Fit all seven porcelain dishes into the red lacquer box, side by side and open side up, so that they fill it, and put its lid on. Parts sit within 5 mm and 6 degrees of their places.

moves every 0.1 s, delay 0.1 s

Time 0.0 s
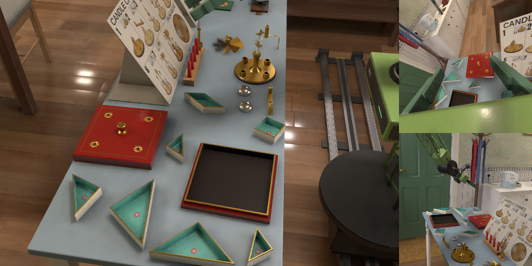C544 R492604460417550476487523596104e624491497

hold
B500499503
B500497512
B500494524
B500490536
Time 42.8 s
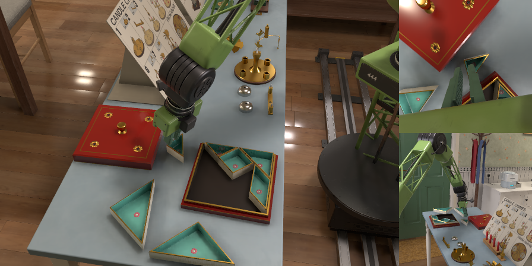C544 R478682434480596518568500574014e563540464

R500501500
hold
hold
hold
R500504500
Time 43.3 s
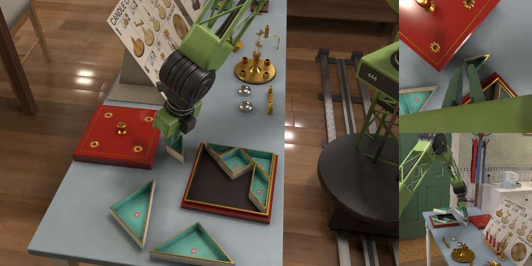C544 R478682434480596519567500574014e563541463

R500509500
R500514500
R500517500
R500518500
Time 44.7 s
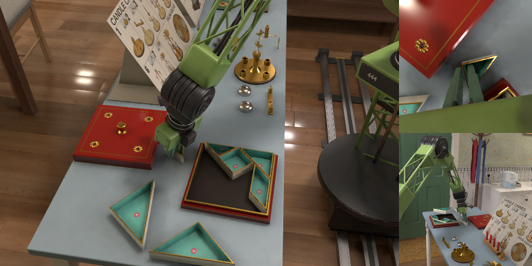C544 R478693434480596519567500574007e558547461

hold
hold
R500497500
R500492500
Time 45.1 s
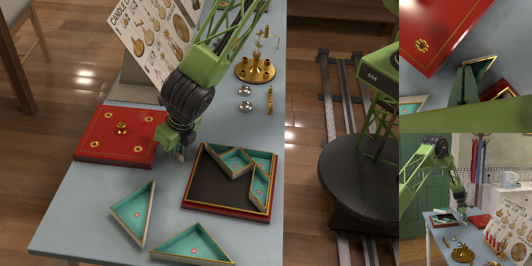C544 R478693434480596519567500574002e558547461

R502482499
R506469496500502500500
R515465490500504500500
R527473482500505500500
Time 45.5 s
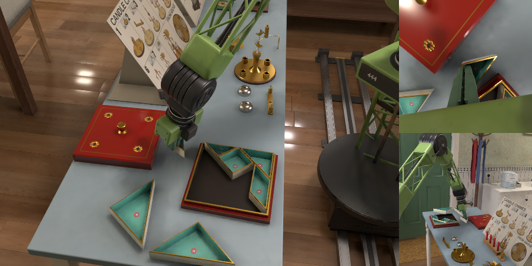C544 R479685433480596519568500573002e562542462

R536485475500506499500
R540493472500508499500
R540498472500509500500
R541500472500508500500
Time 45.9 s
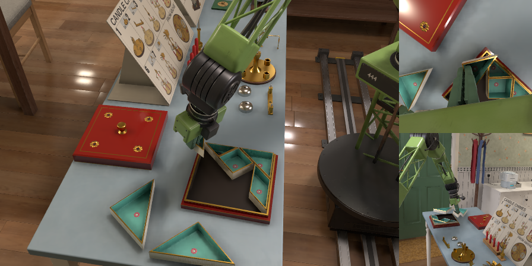C544 R494677423482596520575500566002e573535457

R540501472500508499500
R538502474500507499500
R531506478500505500500
R522511484500504500500
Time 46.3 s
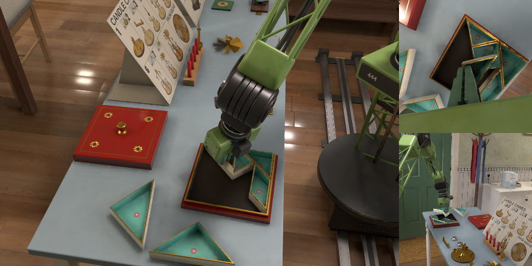C544 R511678411484596523582500557002e582533449

R513513491
R506509497500501499500
R501504500
hold
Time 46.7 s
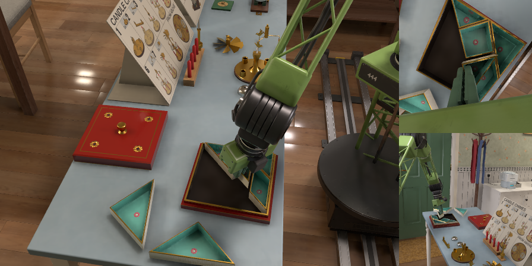C544 R518682406485596523585500553002e584535444

R500500500
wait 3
R500501500
R500503499
R500505499
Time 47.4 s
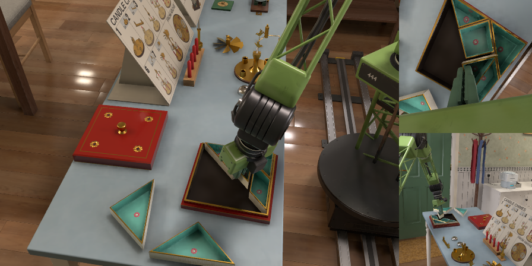C544 R518683406486596523585500553002e584535444

R500506499
R501505500
R501505501
R501505502
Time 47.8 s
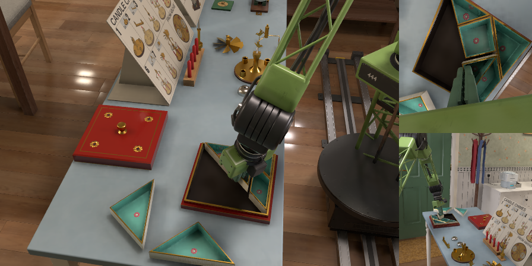C544 R518685406486596523585500553002e583537443

R500505501
R500505500
R500505500
R501505501
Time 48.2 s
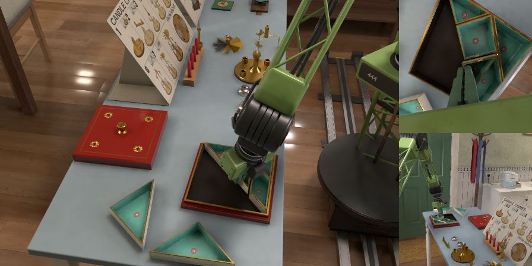C544 R519687406486596523585500553002e582538442

R501505501
R501506501
R501505501
R501504501
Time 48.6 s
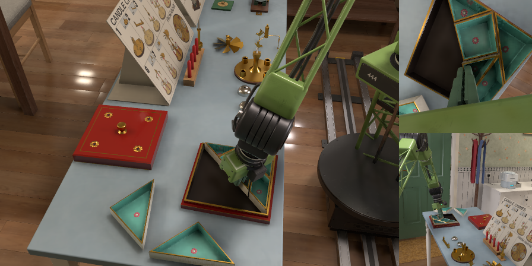C544 R519690407486596523585500553002e581539441

R501505500
R500505500
hold
R500500500
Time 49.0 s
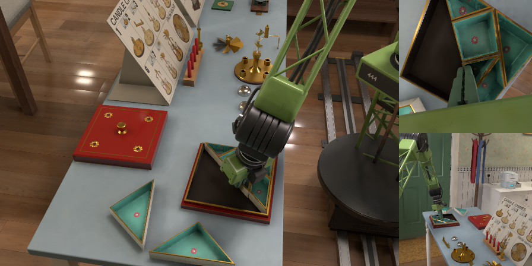C544 R519691407486596523585500553002e581540441

hold
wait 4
R500500500500500500510
R500500500500500500508
hold
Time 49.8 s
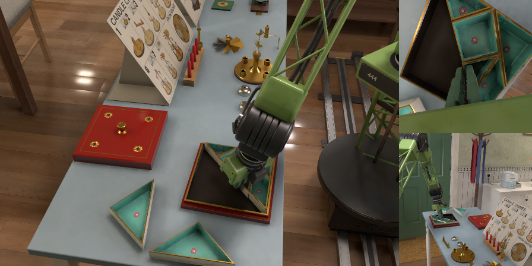C544 R519691407485596523585500553014e581540441

hold
R500496500
R500486500
R499473499499501501500
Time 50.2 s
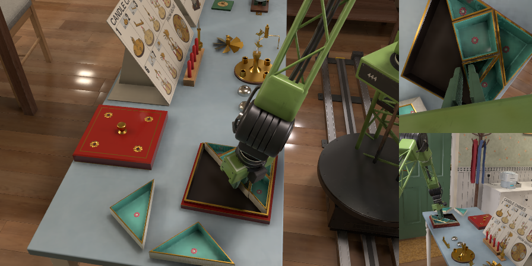C544 R519690407486596523585500553014e581539441

R496459495497504502500
R488459486493512504500
R476478473488525506500
R469496465484534507500
